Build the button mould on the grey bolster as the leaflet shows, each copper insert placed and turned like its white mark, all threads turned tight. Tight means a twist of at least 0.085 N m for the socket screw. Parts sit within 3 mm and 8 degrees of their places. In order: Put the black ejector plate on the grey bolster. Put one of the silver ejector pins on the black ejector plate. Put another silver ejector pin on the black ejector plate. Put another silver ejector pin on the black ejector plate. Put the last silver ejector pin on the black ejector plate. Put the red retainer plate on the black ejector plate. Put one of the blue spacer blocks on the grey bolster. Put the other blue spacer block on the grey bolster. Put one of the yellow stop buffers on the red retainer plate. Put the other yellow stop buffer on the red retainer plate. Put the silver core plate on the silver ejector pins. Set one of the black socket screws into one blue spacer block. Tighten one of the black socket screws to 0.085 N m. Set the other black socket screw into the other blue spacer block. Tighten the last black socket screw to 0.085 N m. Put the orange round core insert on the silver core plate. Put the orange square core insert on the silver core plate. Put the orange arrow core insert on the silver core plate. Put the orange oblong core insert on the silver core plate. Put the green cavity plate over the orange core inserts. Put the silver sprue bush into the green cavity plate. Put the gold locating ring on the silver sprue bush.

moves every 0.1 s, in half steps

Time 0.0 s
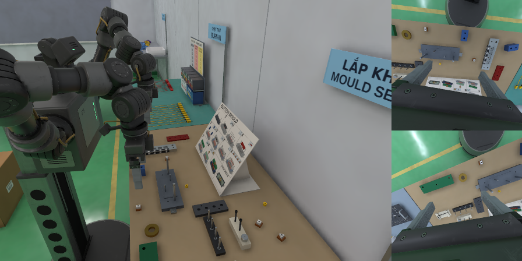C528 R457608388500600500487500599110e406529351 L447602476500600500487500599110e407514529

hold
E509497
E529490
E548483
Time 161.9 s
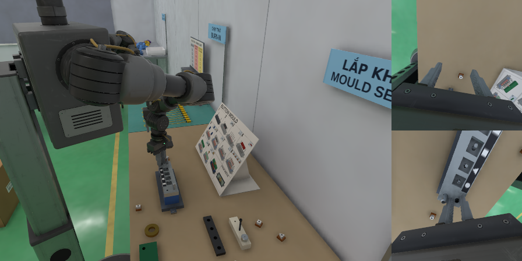C528 R457661474501600501448501415017e499561443 L441647532500600500597500526068e403540562

R500500500500382500500e499498502
R500500500500382500500e502504497
R500500500498382499500e500500500
R500500500500382497500e499498502
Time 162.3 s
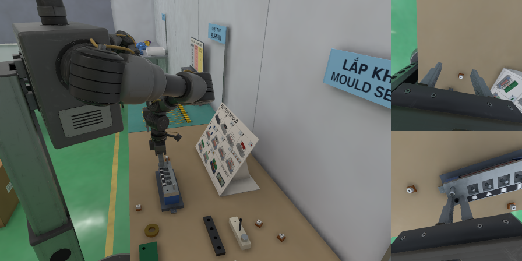C528 R456661474501600501530500405017e499561443 L441647532500600500597500526068e403540562

R500498500501382498500e502504497
R500500497500380500500e501500498
R501500498498382499500e500500500
R500500500498382499500e499498502
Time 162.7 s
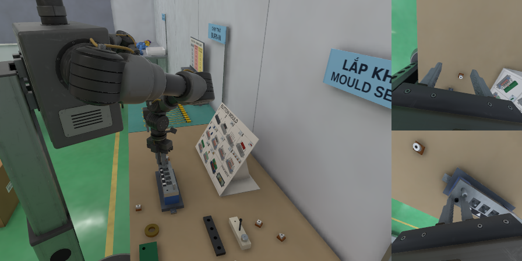C528 R457660474501600501592499461017e499561443 L441647532500600500597500526068e403540562

R500500500498382499500e500500500
R500498500500382500500e501502498
R500500500500382500500e500500500
R500500500500384500500e500500500
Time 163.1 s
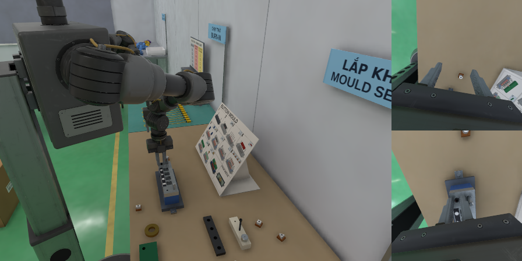C528 R456661474501600501590499543017e499561443 L441647532500600500597500526068e403540562

R500500500498382499500e501502498
R500500500498382499500e500500500
R500500500500380500500e500500500
R500500500500380500500e499492504
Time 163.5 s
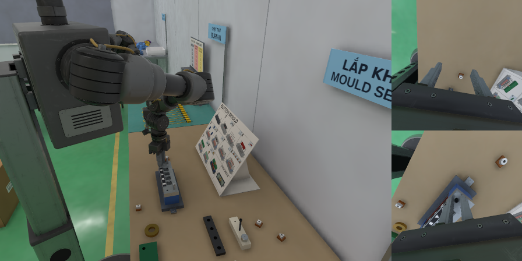C528 R456660474501600501526499597017e499561443 L441647532500600500597500526068e403540562

R500500497498392499500e500500500
R498498499500412497500
R500500500500438500500
R500500500500472500500
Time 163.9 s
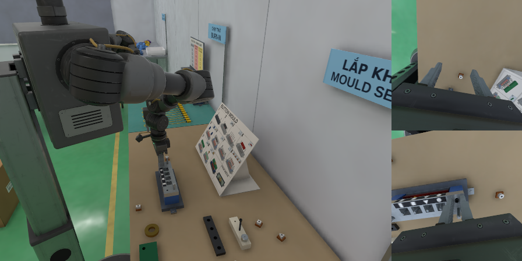C528 R456660474501600501463500593017e498559444 L441647532500600500597500526068e403540562

hold
R500500500500500500500
hold
hold
R501500498500500500483
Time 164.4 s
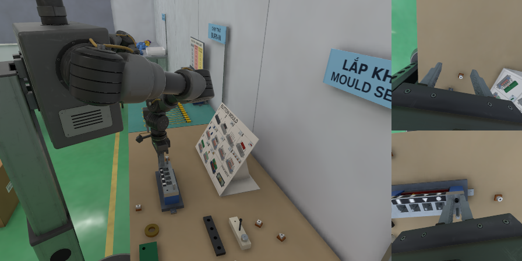C528 R456661474501600501460500592017e498559444 L441647532500600500597500526068e403540562

hold
hold
hold
R500498500500504500500
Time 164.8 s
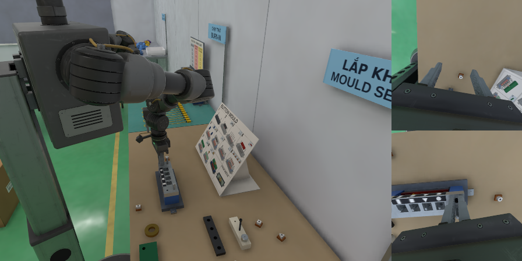C528 R456661474501600501460499592009e498559444 L441647532500600500597500526068e403540562

R500498500500522500500
R500500500500544500500
R500500500502566501500
R500500500502582501500
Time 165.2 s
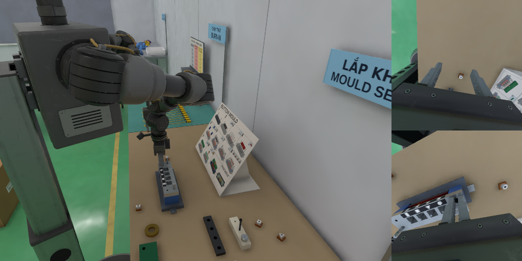C528 R456661474501600501496499600009e499561443 L441647532500600500597500526068e403540562

R500500500502588501500
R500500500500590500500
R500500500500590500500
R498500499502592501500e501516491
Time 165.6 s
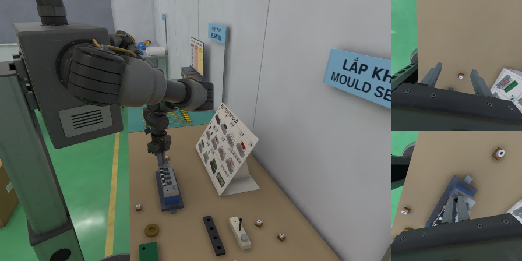C528 R456661474501600500557499582008e499567440 L441647532500600500597500526068e403540562

R500500500502592501500e502508494
R500500500502592501500
R500500500500592500500e500500500
R500500500500590500500
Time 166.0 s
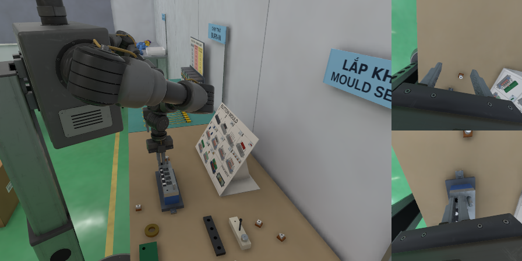C528 R456661474501600501595499530008e500568439 L441647532500600500597500526068e403540562

R500500500500590500500e500496503
R500500500502592501500e500500500
R500500500503590500500e500494503
R500500500502590501500e500498500
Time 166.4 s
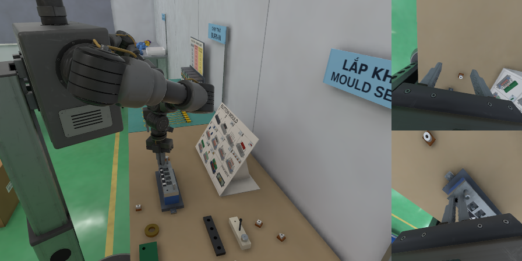C528 R456661474501600501594500465008e500568439 L441647532500600500597500526068e403540562

R500500500500590500500e500500500
R500500500500590500500e499500502
R500500500500590500500e500500500
R500500500502592501500e500498500
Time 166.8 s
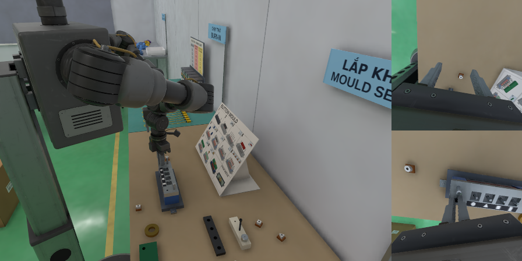C528 R456661474501600501553500415008e499568439 L441647532500600500597500526068e403540562

R500500500502592501500
R500500500502586501500e502498501
R501500498500566500500
R501500498500544500500
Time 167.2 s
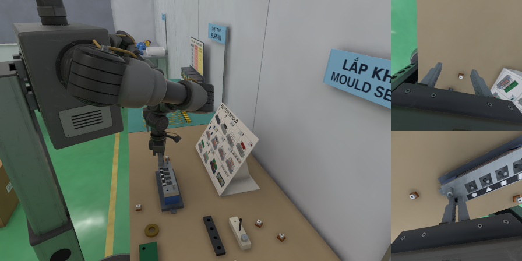C528 R456661474501600501501501400008e500568440 L441647532500600500597500526068e403541562

R501500498500532500500
R501500498500528500500
R501500498500528500500e500500500
R501500498500534500500e501488506
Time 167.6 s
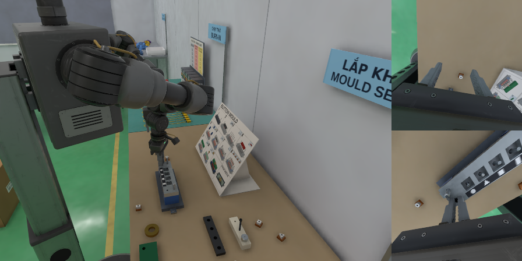C528 R456661474501600501480501402008e499569439 L441647532500600500597500526068e403540562

R501500498500554500500e502488504
R501500498502576501500e500494503
R501500498502588501500e500500500
R501500498502590501500e500506497
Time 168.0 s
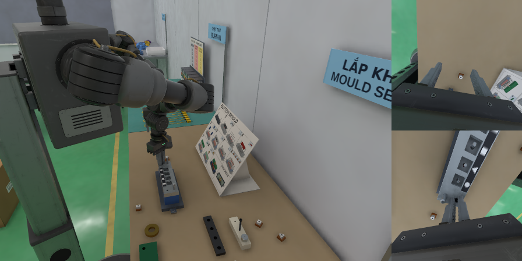C528 R456661474501600501432502427008e500568439 L441647532500600500597500526068e403540562

R501500498499590502500e500500500
R501500498499592502500
R501500498500592500500e500498500
R501500498502586501500e503496500
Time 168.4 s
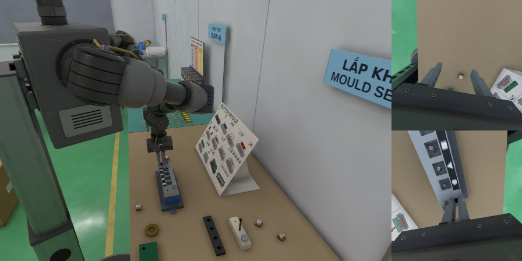C528 R456661474501600501401501484009e499569439 L441647532500600500597500526068e403540562

R500500500500466500500e501502498
hold
hold
R500500500
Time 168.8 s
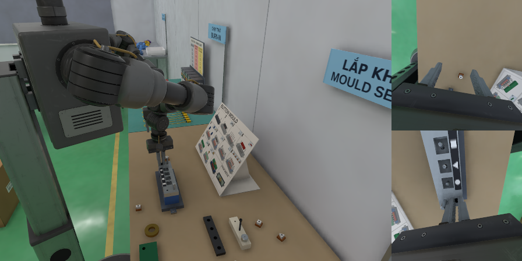C528 R456661474501600501407501462008e500569439 L441647532500600500597500526068e403540562

hold
R500500500500510500500e499494504
R500500500500526500500e500486507
R500500500500538500500
